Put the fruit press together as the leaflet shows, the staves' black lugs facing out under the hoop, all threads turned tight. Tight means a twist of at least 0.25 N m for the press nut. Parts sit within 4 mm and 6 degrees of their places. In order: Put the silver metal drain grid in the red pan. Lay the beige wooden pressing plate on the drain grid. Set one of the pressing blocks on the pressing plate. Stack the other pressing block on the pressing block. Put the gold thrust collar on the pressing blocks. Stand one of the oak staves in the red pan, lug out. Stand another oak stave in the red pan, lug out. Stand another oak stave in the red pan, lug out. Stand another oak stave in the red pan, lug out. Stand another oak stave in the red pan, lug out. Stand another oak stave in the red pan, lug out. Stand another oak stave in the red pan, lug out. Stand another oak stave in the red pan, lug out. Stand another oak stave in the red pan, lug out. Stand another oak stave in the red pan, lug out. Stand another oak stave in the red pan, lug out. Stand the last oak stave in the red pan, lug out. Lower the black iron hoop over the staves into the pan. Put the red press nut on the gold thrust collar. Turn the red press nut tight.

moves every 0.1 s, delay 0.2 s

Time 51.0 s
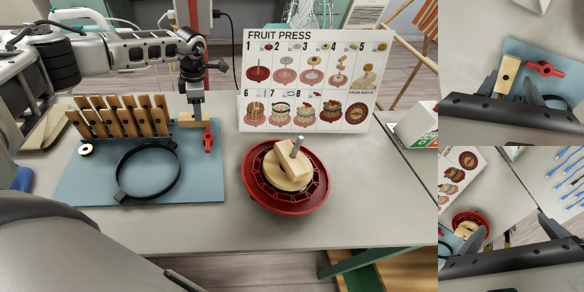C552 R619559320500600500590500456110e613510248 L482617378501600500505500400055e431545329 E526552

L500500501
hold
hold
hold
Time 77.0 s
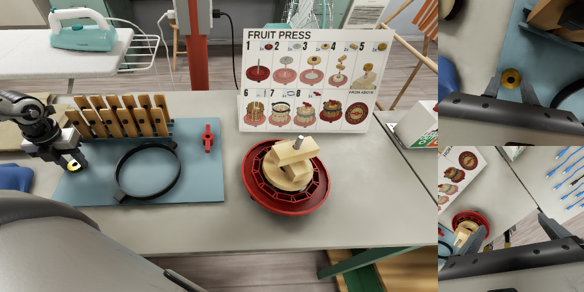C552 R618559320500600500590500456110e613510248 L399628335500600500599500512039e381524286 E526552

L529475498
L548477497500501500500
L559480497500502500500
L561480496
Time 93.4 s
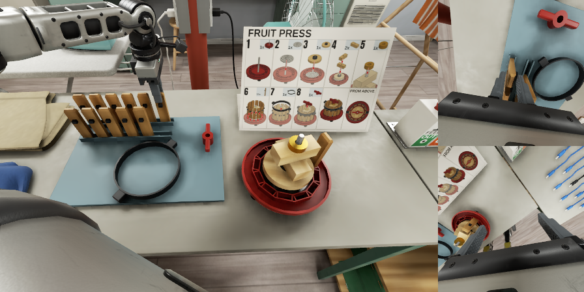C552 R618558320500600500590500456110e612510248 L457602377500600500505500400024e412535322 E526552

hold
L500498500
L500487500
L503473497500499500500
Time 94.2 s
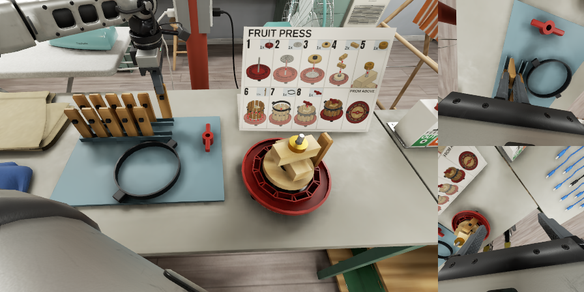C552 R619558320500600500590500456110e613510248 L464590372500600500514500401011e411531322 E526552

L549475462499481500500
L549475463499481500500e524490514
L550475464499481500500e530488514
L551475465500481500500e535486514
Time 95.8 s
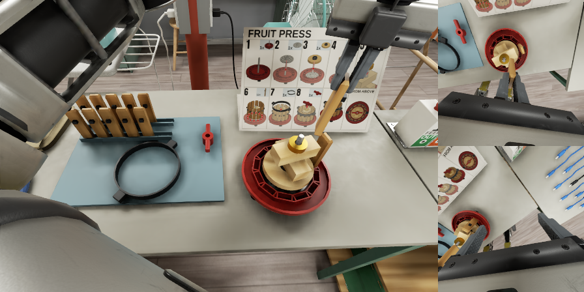C552 R618558320500600500590500456110e612510248 L556556323499600500595501469011e486513324 E526552

L511564498500496499500
L503562500
L500549500
L499533500
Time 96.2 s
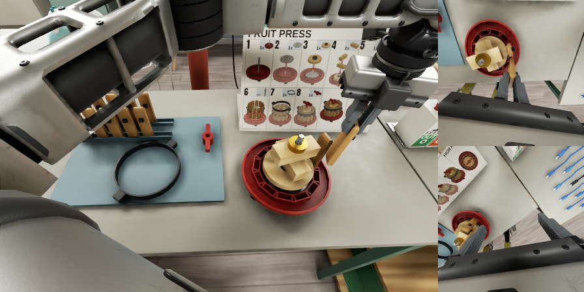C552 R618558320500600500590500456110e612510248 L563581320500600500597500476011e491526322 E526552

L499517501
hold
L500501500
hold
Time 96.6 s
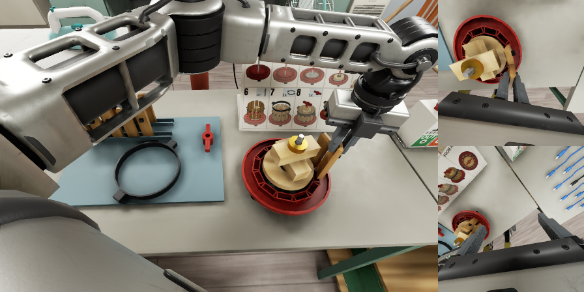C552 R618558320500600500590500456110e613510248 L563590321500600500597500476011e491531322 E526552

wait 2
L499501500
L497502500
L497504500
L499505500
L500506500
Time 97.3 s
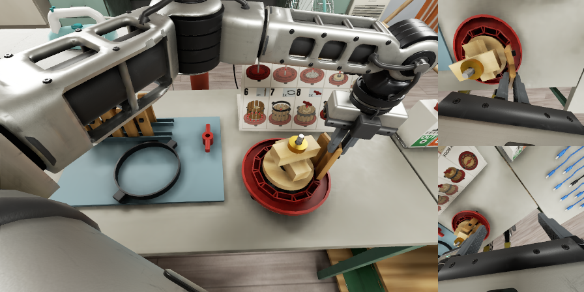C552 R618558320500600500590500456110e613510248 L562591320500600500597500476011e490531323 E526552

L500506500
L500505500
L500505500
L500506499
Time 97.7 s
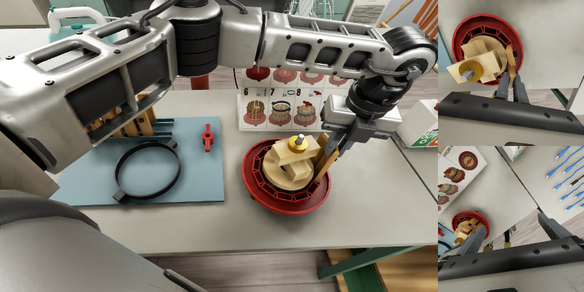C552 R618558320500600500590500456110e613510248 L562594320500600500597500476011e490532323 E526552

L500506499
L500505500
hold
L500501500
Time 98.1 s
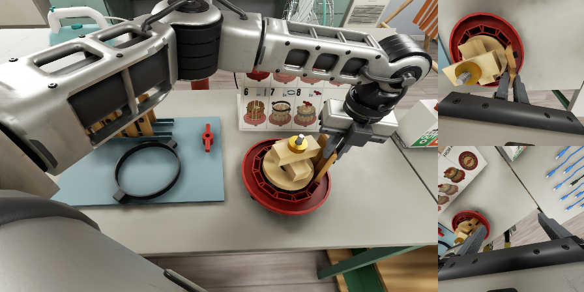C552 R618558320500600500590500456110e613510248 L562596320500600500597500476011e490534322 E526552

hold
hold
L500501500500500500510
L500501500500500500506
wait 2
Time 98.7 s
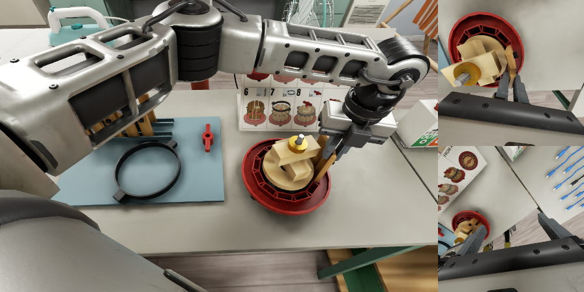C552 R618558320500600500590500456110e613510248 L562597320500600500597500476021e490534322 E526552

L500496500
L500485500
L497471501500501500500
L486459505500504500500
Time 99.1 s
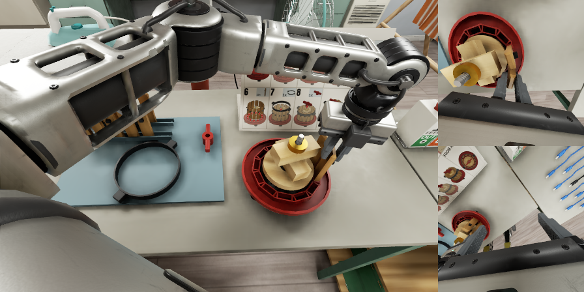C552 R618558320500600500590500456110e613510248 L562595320500600500597500476017e490532323 E526552

L472457510500509500500
L456471516500514500500
L444489520499518500507
L439502522499519501500
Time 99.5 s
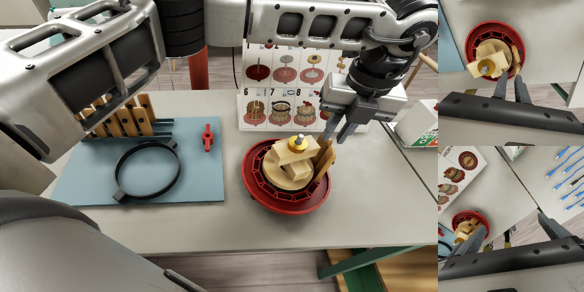C552 R618558320500600500590500456110e612510248 L554579323500600501594500467017e479524329 E526552

L438508522500520501500
L438511521500520501500
L438511521500520500500
L439511521500520500500
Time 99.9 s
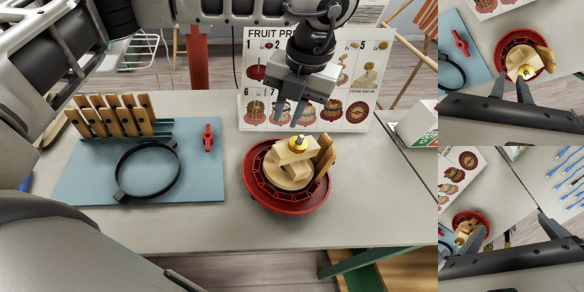C552 R618558320500600500590500456110e613510248 L528580333500600500581500442024e452526334 E526552

L439510521500519501500
L439509521499519501500e446502486
L439509522500520501500e448501482
L439510522500520500500e452502479
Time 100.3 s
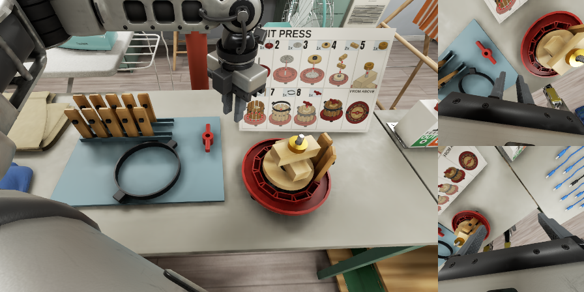C552 R618558320500600500590500456110e613510248 L502584342500600500561500421024e427528330 E526552

L439510521500520500500e456503476
L439509521500520500500e460501475
L439510521500520501500
L441509521500519501500
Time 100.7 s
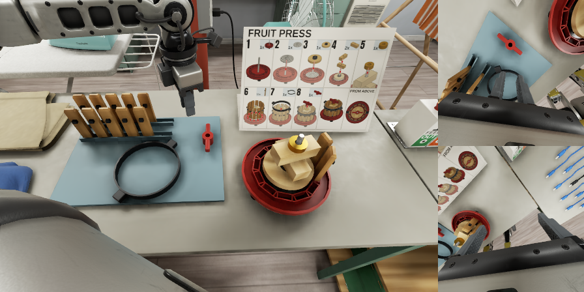C552 R619558320500600500590500456110e613510248 L476588351501600500536500407024e408528320 E526552

L446508519500518500500
L458506515500514500500
L472505510500510501500
L486502505
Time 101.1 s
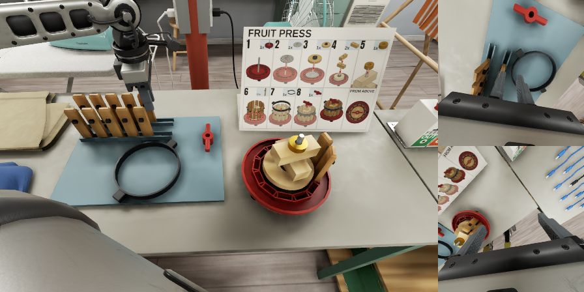C552 R618558320500600500590500456110e613510248 L451592360501600500510500400024e397529311 E526552

L495501502500502500500
hold
hold
hold
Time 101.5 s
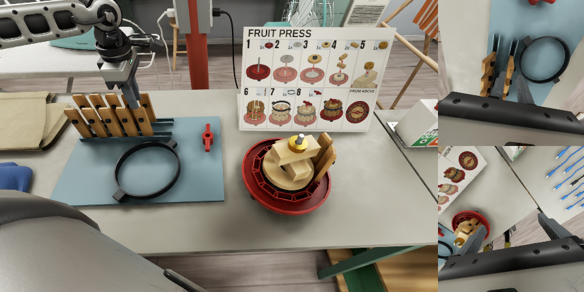C552 R618558320500600500590500456110e613510248 L446593362500600500503500400024e396529310 E526552

L501508501
L500517502501499500500
L500521501
L500519500
L500513500
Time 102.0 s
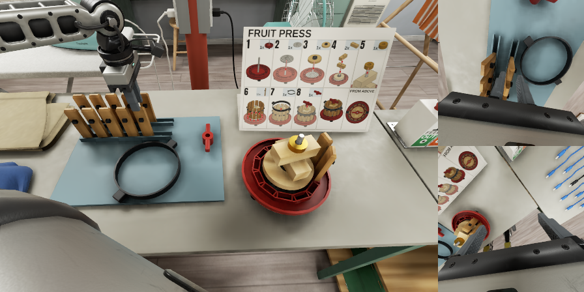C552 R618558320500600500590500456110e612510248 L446598362500600500504500400024e397531311 E526552

L500506500500500500476
L500502500
hold
hold
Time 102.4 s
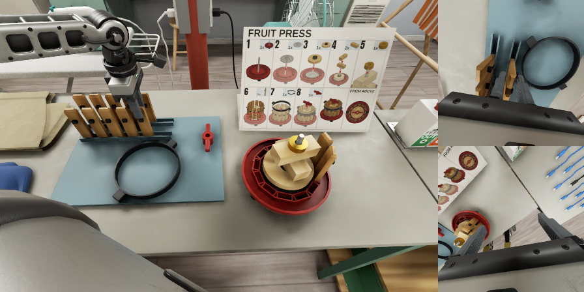C552 R618558320500600500590500456110e612510248 L446602362500600500504500400011e397531311 E526552

L500498500
L500486500
L505474501500498500500
L525474504500486500500
L547481508500474500500e528495527
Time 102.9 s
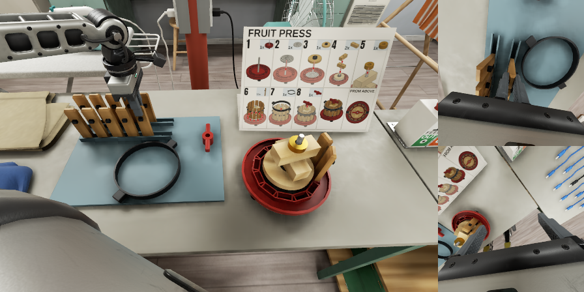C552 R618558320500600500590500456110e613510248 L446598362500600500504500400011e397530311 E526552

L560488510500467501500
L563492510500465500500
L563493506500464500500
L562493503500464500500
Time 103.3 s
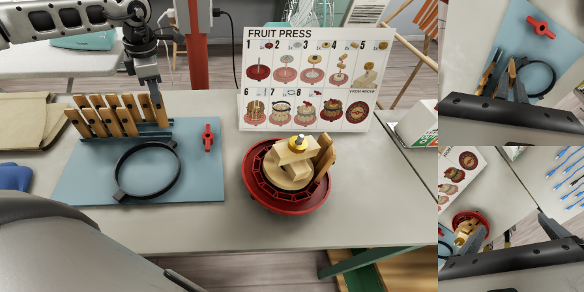C552 R618558320500600500590500456110e612510248 L466591365499600500541500409011e412529323 E526552

L561493499501464500500
L560493496501464499500
L560493492501464499500e547495512
L559493488500464500500
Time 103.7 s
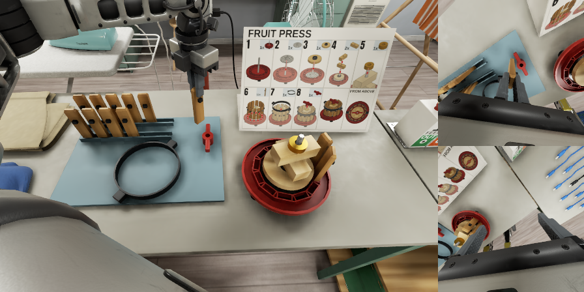C552 R618558320500600500590500456110e612510248 L493588366499600500582501442011e433529332 E526552

L558492485500464500500
L558492482500464499500
L557492478501464499500
L556493474501464500500
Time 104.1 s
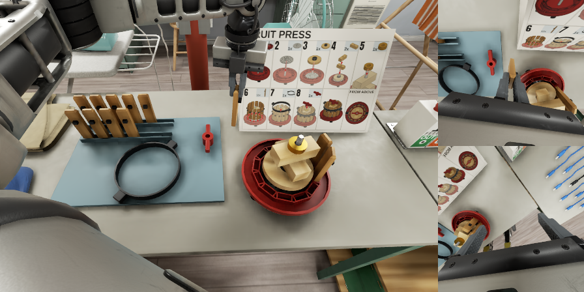C552 R618559320500600500590500456110e613510248 L518585360500600500600500492011e454528334 E526552

L555493470500464500500
L554495468500464500500
L550501468500466500500
L544510471500470499500
